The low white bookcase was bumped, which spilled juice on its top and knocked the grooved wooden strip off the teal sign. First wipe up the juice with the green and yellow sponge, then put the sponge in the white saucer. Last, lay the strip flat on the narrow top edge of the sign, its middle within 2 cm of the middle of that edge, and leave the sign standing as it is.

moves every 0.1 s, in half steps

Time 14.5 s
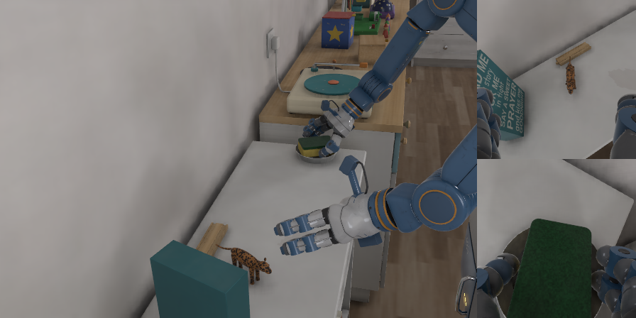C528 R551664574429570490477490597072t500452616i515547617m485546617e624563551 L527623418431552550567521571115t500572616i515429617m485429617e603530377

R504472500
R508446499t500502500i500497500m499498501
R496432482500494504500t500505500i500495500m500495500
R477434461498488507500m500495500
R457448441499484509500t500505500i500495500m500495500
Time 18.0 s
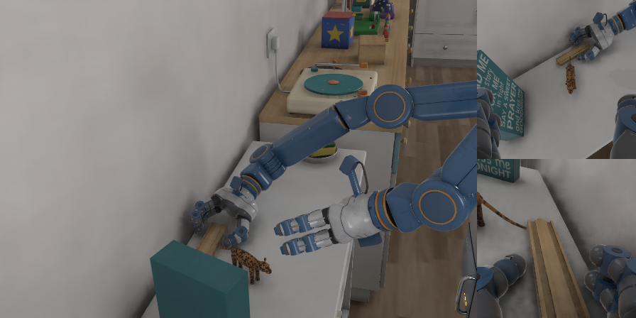C528 R480669481441536428420479556059t500459616i515541618m485540618e580613511 L527623418431552550567521571115t500572616i515429617m485429617e603529377

R502508499t500499500
Rt500505500i500494500m500494500
Rt500511500i500489500m500489500
Rt500512500i500488500m500488500
Rt500512500i500487500m500487500
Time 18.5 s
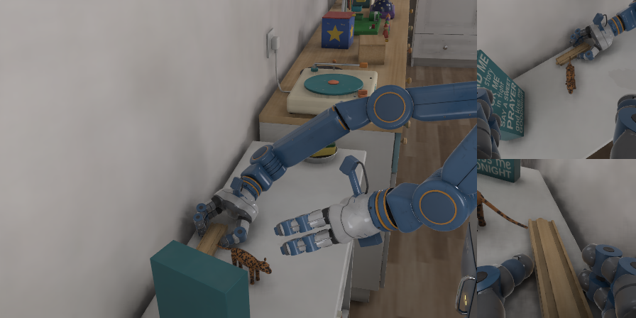C528 R480669480441536428419480556042t500467616i515532618m485532618e580613511 L527623418431552550567521571115t500572616i515429617m485429617e603530377

Rt500504500i500497500m500497500
Rt500502499i500498499m500497499
Rt500504498i500498499m499496498
Rt500505497i500497498m499495497
R507502506500506500500t500507498i500495499m499493498
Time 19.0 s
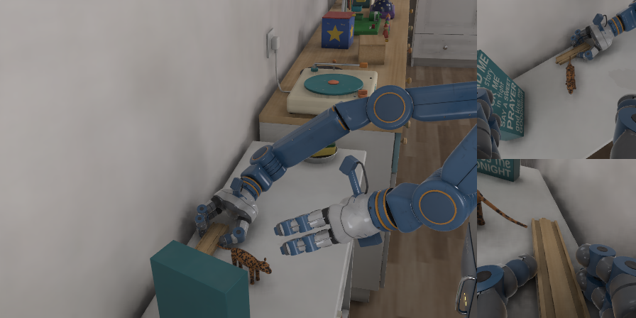C528 R480669480440536428420479556035t500471615i515527617m486530617e580613511 L527623418431552550567521571115t500572616i515429617m485429617e603530377

R517500511500514500500t500506498
R530500519500520500500t500505499
R539500520500526500500t500503499i500499500
R542500521500530500500t500504499m499492498e540456573
R544498520500530500500
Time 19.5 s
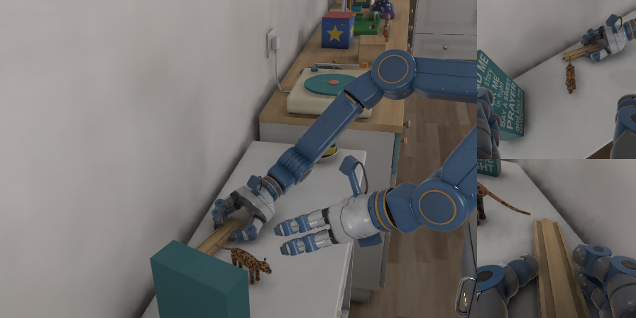C528 R489669485425535444435479573033t500472615i515524616m485530618e586600526 L527623418431552550567521571115t500572616i515429617m485429617e603530377

R541498519500528500500i500499500m499492498
R537498514499526498500
R534500511499528498500
R531500514502530499500e496458489
R527502516502530499500e491462480
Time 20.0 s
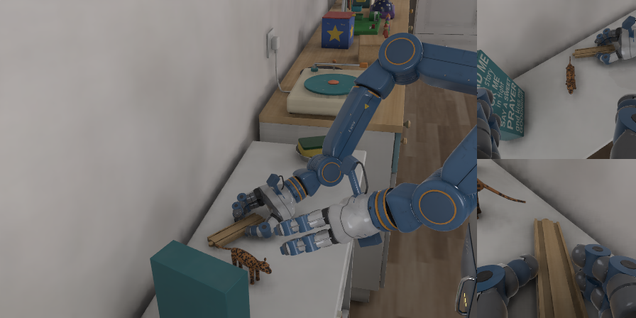C528 R498669489414535463455479587032t500471615i515523616m485530618e592594535 L527623418431552551567521571115t500572616i515429617m485429617e603530377

R520502514500528500500e491472480
R514502508500520500500t500503499m500495499e492484484
R506500504502510499500t500501500m500499500e497490492
Rt500499500i500501500m499500500
R500500500t500498500i500502500m499501500
